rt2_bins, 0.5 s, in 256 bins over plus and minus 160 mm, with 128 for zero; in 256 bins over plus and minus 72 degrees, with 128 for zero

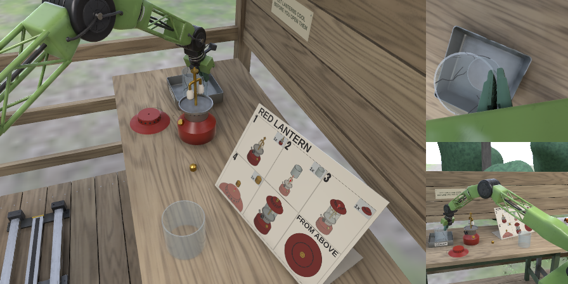R 1175 237 85, 38 8 -92, 20 -98 0, 4. Camera 368 -642 800, 52 54 -66, 72 -69 0

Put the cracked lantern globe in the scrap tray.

0 129 128 127 128 128 128 218
